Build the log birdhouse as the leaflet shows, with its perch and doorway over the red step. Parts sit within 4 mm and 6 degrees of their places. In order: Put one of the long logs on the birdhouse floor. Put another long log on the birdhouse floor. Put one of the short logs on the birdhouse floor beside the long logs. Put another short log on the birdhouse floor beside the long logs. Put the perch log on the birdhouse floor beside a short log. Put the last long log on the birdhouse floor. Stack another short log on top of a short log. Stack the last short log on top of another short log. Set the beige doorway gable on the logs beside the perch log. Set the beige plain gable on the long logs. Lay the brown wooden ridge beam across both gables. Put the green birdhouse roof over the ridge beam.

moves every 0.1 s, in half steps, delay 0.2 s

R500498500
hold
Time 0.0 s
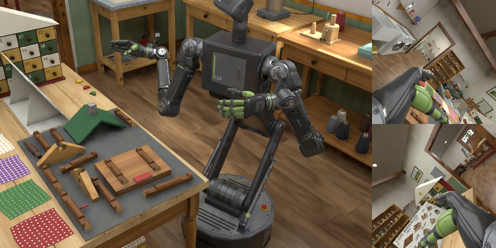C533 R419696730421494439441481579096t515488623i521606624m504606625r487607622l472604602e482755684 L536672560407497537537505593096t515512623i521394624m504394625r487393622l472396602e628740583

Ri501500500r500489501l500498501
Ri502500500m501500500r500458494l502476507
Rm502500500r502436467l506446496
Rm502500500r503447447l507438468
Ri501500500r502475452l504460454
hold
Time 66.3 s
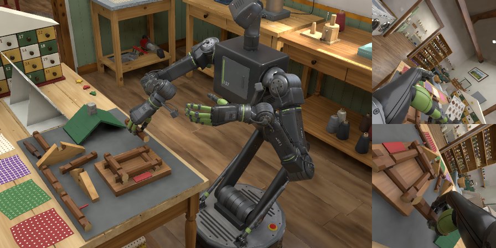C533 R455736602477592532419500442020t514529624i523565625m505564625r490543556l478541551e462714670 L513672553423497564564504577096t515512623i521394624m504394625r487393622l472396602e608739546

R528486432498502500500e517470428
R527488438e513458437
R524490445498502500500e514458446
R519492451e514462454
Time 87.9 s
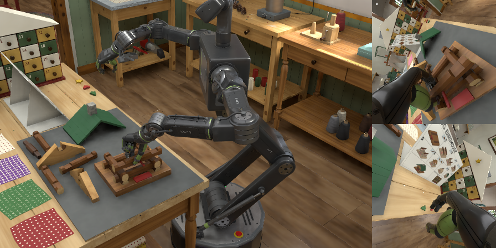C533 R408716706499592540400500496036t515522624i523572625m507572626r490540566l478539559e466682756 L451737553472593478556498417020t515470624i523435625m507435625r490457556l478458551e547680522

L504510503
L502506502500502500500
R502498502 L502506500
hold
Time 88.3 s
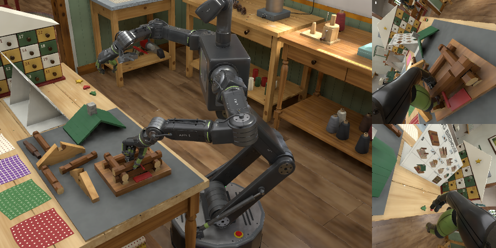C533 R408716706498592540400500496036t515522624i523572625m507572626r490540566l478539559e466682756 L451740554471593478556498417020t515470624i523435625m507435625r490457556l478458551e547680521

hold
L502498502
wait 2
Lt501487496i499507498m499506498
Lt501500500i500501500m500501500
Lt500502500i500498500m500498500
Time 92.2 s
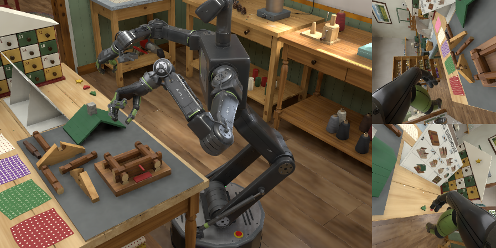C533 R408716706498592540400500496036t515522624i523572625m507572626r490540566l478539559e466682756 L446685546471571436591500460035t515478624i524428626m506428625r490460566l479461559e527691523

B500500508
B500500517
B500500527
B500500537
B500500544
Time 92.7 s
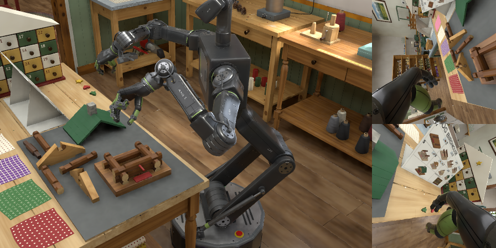C533 R406716701497592540400500493036t515522624i523572625m507572626r490540566l478539559e461682752 L450685542474571434593500463035t515478624i524428626m506428625r490460566l479461559e533691523

B501500552
B501500559
B500501565
B500501569
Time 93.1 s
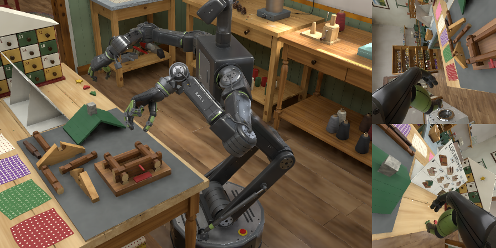C533 R401716680491592539402500478036t515522624i523572625m507572626r490540566l478539559e447682738 L468685530484571431597500477035t515478624i524428626m506428625r490460566l479461559e554691522

B500500574
B500500577
B501500578
B501500580
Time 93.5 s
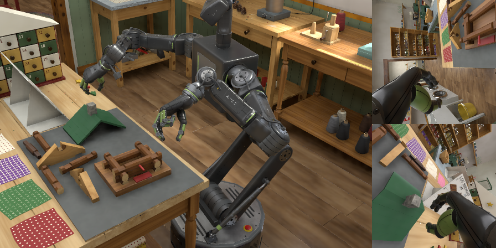C533 R400716648483592536410500457036t515522624i523572625m507572626r490540566l478539559e431682714 L497686515499571430600500499035t515478624i524428626m506428625r490460566l479461559e584691527

B500500580
B500501579
B501501576
B501500572
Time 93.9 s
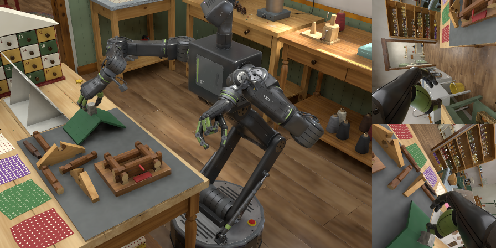C533 R406716612475592531423500437036t515522624i523572625m507572626r490540566l478539559e421682684 L533686508516571431597500523035t515478624i524428626m506428625r490460566l479461559e614691540

B500500568
B500500562
B500500557
B500500549
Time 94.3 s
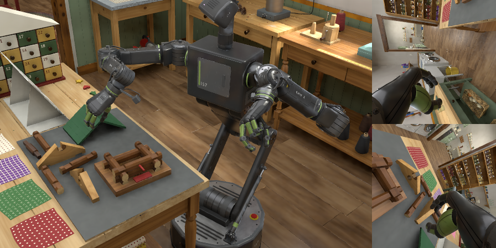C533 R419716583469592525438500421036t515522624i523572625m507572626r490540566l478539559e418682657 L565686508530571436590500543035t515478624i524428626m506428625r490460566l479461559e637691557

B501500541
B501500532
B500500523
B500500514
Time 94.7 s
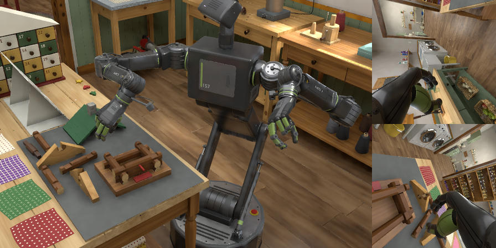C533 R430716565465592520450500413036t515522624i523572625m507572626r490540566l478539559e418682640 L586685512539571441583500556035t515478624i524428626m506428625r490460566l479461559e649691569

hold
L499496504
hold
hold
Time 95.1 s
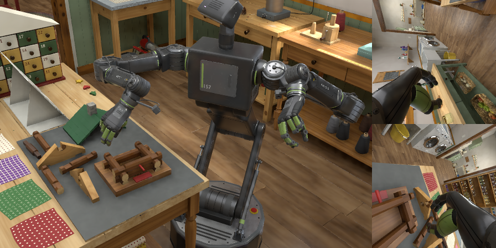C533 R434716561465592519453500412036t515522624i523572625m507572626r490540566l478539559e419682637 L591685514541571443581500559035t515478624i524428626m506428625r490460566l479461559e651691572

hold
R497498504t500501500i500499500m500498499
R486500512500502500500t501503500m500497499
R472504519500504502500t501512498i500495499m499494498r500500498l500500498
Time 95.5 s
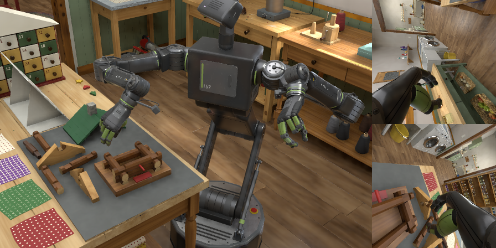C533 R433716561465592519453500412035t515522624i523572625m507572626r490540566l478539559e419682637 L591685514541571443581500559035t515478624i524428626m506428625r490460566l479461559e651691572

R459508525500506502500t501504500i500498500m500498500r499500500l501500500
R450510530502508502500t501511498i500494499m500495499r500500498l501500498
R443510537502508502500t500494501i500501501m500502501r500500501l500500501
R434512541502510502500
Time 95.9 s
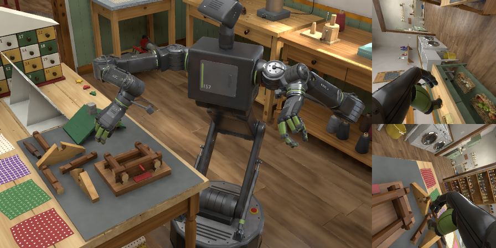C533 R425718566464591521449500414024t516529624i523568625m506567625r490540565l479539559e416683643 L591685514541571443581500559035t515478624i524428626m506428625r490460566l479461559e651691572

R425514546502512502500t499492501
R418516549502512502500e488500557
R412518551503512505500m500501500e490496559
R411518553503514505500
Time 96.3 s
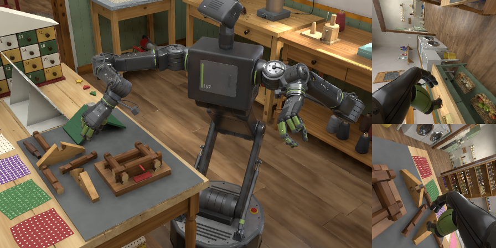C533 R409721575465590525442500418031t515524624i523570626m506569625r490540566l478539559e413684655 L591685514541571443581500559035t515478624i524428626m506428625r490460566l479461559e651691572

R411520553503514505500
R411520553501514504500
R411520553501512504500
R413522554503512505500
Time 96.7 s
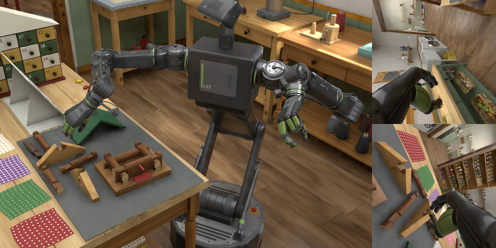C533 R389726587465588531434500425031t515524624i523570626m506570625r490540566l478539559e412685666 L591685514541571443581500559035t515478624i524428626m506428625r490460566l479461559e651691571

R418522551504512503500
R423522547502512502500
R427520544501512504500
R434520541501510504500
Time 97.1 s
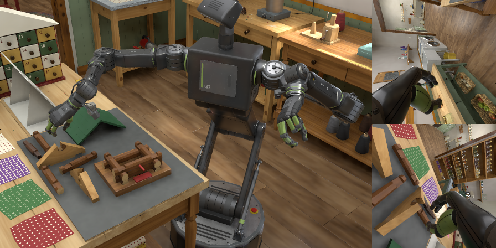C533 R370731598467587536427501432031t515524624i523570626m506570625r490540566l478539559e412686673 L590685514541571443581500559035t515478624i524428626m506428625r490460566l479461559e650691571

R440520538502508502500
R447520533502508502500e500498502
R454522529502508502500
R461522524502506502500
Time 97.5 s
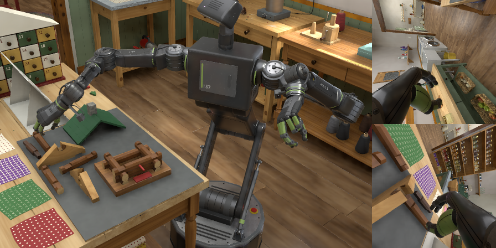C533 R356737606468586540422501437031t515524624i523570626m506570625r490540566l478539559e412687675 L590685514541571443581500559035t515478624i524428626m506428625r490460566l479461559e651691571

R470526519502504502500
R479526515
R490526510500502502500
R497522506
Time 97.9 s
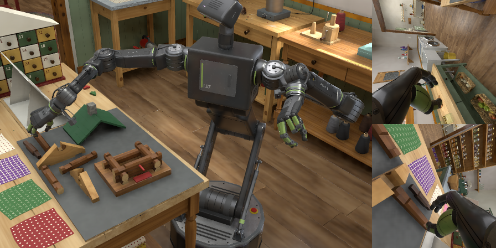C533 R349743610469585542420501440031t515524624i523570626m506570625r490540566l478539559e412688674 L590685514541571443581500559035t515478624i524428626m506428625r490460566l479461559e651691572

R500510502
hold
R502496500
hold
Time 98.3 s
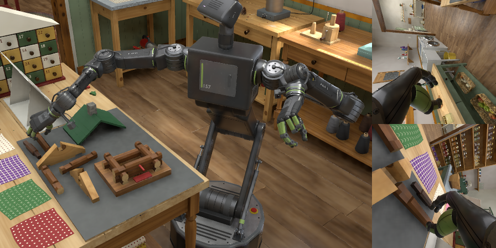C533 R348746610468585542420500440031t515524624i523570626m506570625r490540566l478539559e413689674 L590685514541571443581500559035t515478624i524428626m506428625r490460566l479461559e651691572

hold
hold
hold
R502496500
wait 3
R504504499
R507512497500498502500
R506522499
R504528501
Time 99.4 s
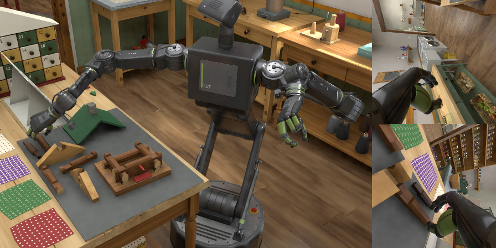C533 R349747610468585542420499440031t515524624i523570626m506570625r490540566l478539559e413689673 L590685514541571443581500559035t515478624i524428626m506428625r490460566l479461559e651691572

R502526500
R502520502
R502516502
R502510502
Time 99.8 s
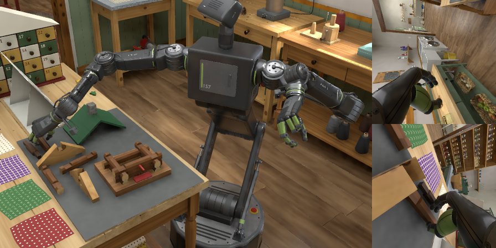C533 R349754610468585542420499440031t515524624i523570626m506570625r490540566l478539559e413691672 L590685514541571443581500559035t515478624i524428626m506428625r490460566l479461559e651691572

R502504500
hold
hold
R502498502
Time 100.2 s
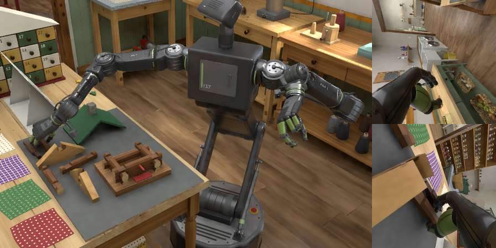C533 R349755609468585542420499440031t515524624i523570626m506570625r490540566l478539559e413692672 L590685514541571443581500559035t515478624i524428626m506428625r490460566l479461559e651691572

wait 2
Rt500505500i500494500m500495500
hold
Ri500494499
Rt500499500i500499499m500495500
Rt500505499i500496499m500498499
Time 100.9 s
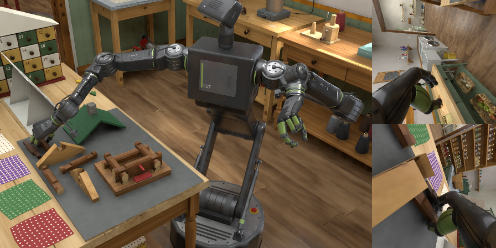C533 R349756610468585542420499440024t515527624i524565626m506566625r490540566l478539559e413692672 L590685514541571443581500559035t515478624i524428626m506428625r490460566l479461559e651691572

Rt501516496i499491498m500494498r500500498l501500498
Rt502526491i498487496m500491495r500500497
Rt503527491i498486496m499489495l501501497
R502486500t503526491i498485496m499488495r500500497
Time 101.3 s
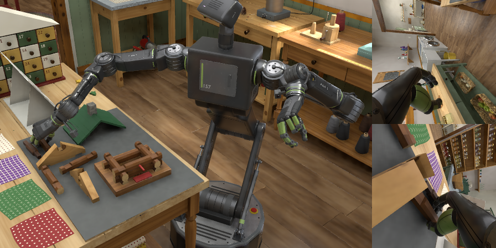C533 R349756610468585542420499440021t515528624i524564625m506565625r490540564l479539558e413692672 L590685514541571443581500559035t515478624i524428626m506428625r490460566l479461559e651691572

R502470500i498485495r500500497l501500498
R504452501l500500498
R506440499r500500497l500500498
R509430494
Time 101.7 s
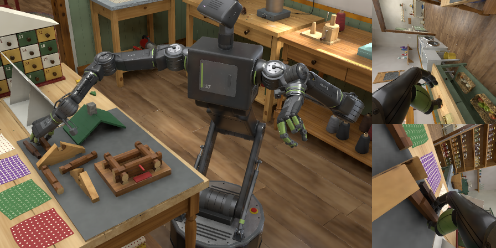C533 R349750609467585542420499440020t515528624i524563626m506564625r490540561l479540555e413690673 L590685514541571443581500559035t515478624i524428626m506428625r490460566l479461559e651691572

R514422490500498500500r500501497l500501498
R523416486500494498500e499474508
R534412478500488498500
R550414470500484500500t504527490r500501498l500501498
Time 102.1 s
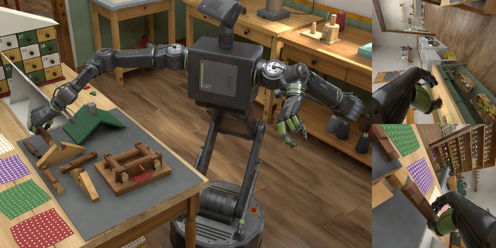C533 R352734607467585541422499438020t515528624i524563626m506564625r490541558l479541553e412686675 L590685514541571443581500559035t515478624i524428626m506428625r490460566l479461559e651691571

R565422463500478500500
R578436459500472500500
R587452458500468500500r499502499
R590466461500466498500
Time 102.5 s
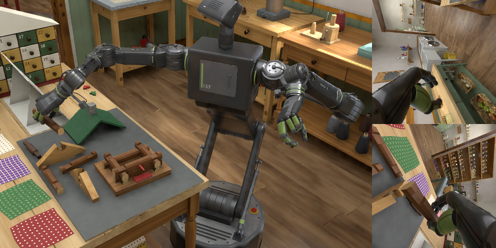C533 R365717599460585535433499425020t515529624i524564626m506564625r490542556l478542551e412683676 L590685514541571443581500559035t515478624i524428626m506428625r490460566l479461559e651691571

R590476461500462498500
R588486463500462500500
R587494465500462500500e500496500
R585500468500462498500e500496500
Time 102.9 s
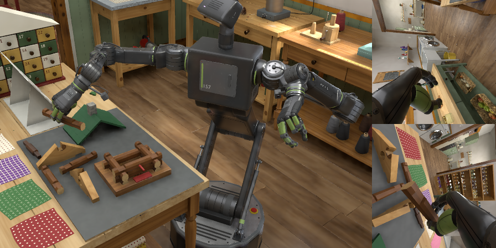C533 R385712590452584523456499410020t515529624i524564626m506564625r490543556l478542551e412682676 L591685514541571443581500559035t515478624i524428626m506428625r490460566l479461559e650691571

R582504472498464498500e498498498
R580508473498464498500e498502498
R578510475500464498500e497502495
R577514477500462500500e499504494
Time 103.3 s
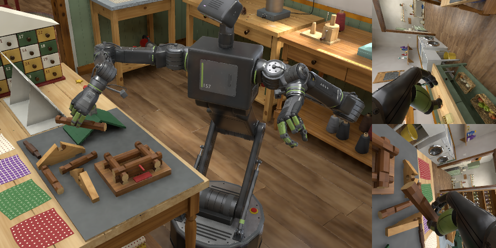C533 R403713583448585508484499401020t515529624i524564626m506564625r490543556l478542551e412682676 L591685514541571443581500559035t515478624i524428626m506428625r490460566l479461559e651690572

R577516477500462500500e497504493
R573518480500464500500e499504492
R568518484500466500500e499504494
R561522486500466498500
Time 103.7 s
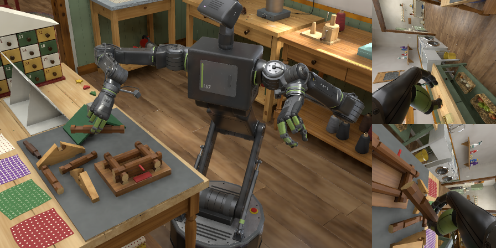C533 R420717577447584493512500401020t515529624i524564626m506564625r490543556l478542551e412682674 L591685514541571443581500559035t515478624i524428626m506428625r490460566l479461559e651691571

R554522491500468498500
R548520494498472500500
R543520495498474500500
R537520498500478500500
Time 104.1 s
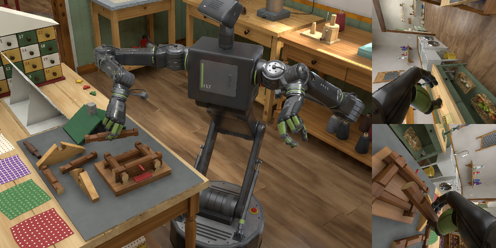C533 R432722574450585481536500407020t515529624i524564626m506564625r490543556l478542551e412684673 L591685514541571443581500559035t515478624i524428626m506428625r490460566l479461559e651691572

R532520502500480500500
R526520505500482500500
R519520507500484500500
R512520510500488498500
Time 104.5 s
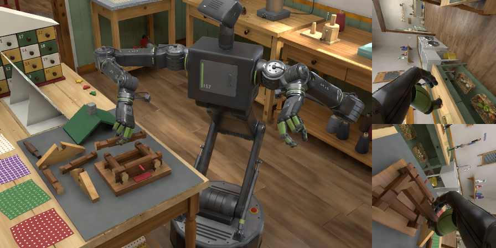C533 R439727574454585473550500413020t515529624i524564626m506564625r490543556l478542551e412685673 L591685514541571443581500559035t515478624i524428626m506428625r490460566l479461559e651691572

R504522513500492498500
R500516512
R501506506500498500500
R500500502
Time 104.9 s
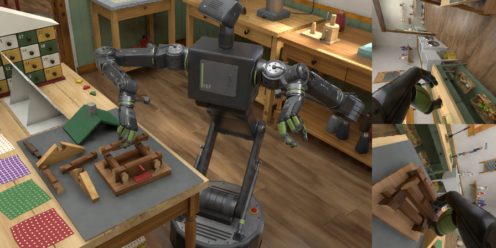C533 R441732576456585471555500417020t515529624i524564626m506564625r490543556l478542551e412686676 L591685514541571443581500559035t515478624i524428626m506428625r490460566l479461559e651691572

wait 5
R500498502
hold
hold
R501514504500500498500
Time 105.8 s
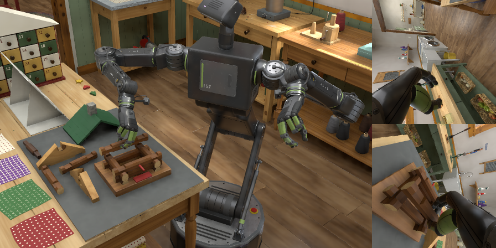C533 R441732576456585471556500417020t515529624i524564626m506564625r490543556l478542551e412686676 L591685514541571443581500559035t515478624i524428626m506428625r490460566l479461559e651691572

R503528505501498496500
R501532504
R499528504
R500520502
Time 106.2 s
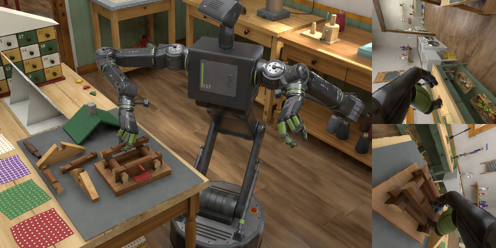C533 R441737576458586471557499418020t515529624i524564626m506564625r490543556l478542551e413688677 L591685514541571443581500559035t515478624i524428626m506428625r490460566l479461559e651691572

R502512500
R502506500500502500500
R502504502
R502502502
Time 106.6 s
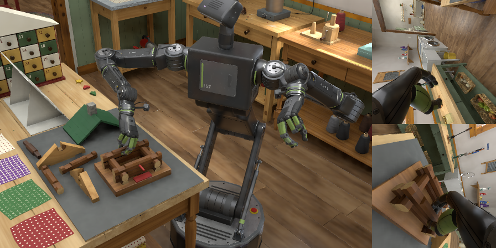C533 R441741576458586471556499417020t515529624i524564626m506564625r490543556l478542551e413689676 L591685514541571443581500559035t515478624i524428626m506428625r490460566l479461559e651691572

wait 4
Rt502514496i499493498m500494498
Rt500501500i500499500m500499500
Rt500498500i500502500m500502500
Rt500496500i500504500m500504500
Rt500492500i500510500m500509500r500499502l500499501
Rt501493500m500509500r501496503l500500503
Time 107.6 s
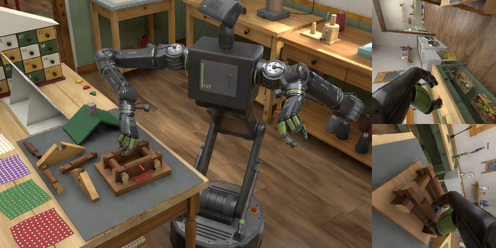C533 R441741576458586471556499417024t514526624i524565626m506566625r490543556l478542551e413689676 L591685514541571443581500559035t515478624i524428626m506428625r490460566l479461559e651691572

Rt501496500i500506500m500505500r500499505l500499504
Ri500501499r500499504l501497504
R500488500r500502505l501498505
R498472500i500499500r500499505
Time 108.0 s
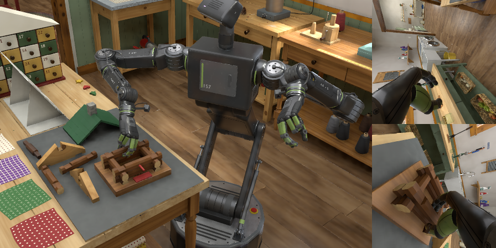C533 R441741576458586471556499417040t515520624i524574626m506574625r490541560l478541554e413689676 L591685514541571443581500559035t515478624i524428626m506428625r490460566l479461559e651691572

R491458503r500499504l500500503
R483450503500498500500r500499503
R465456504500496500500
R440472504500494500500
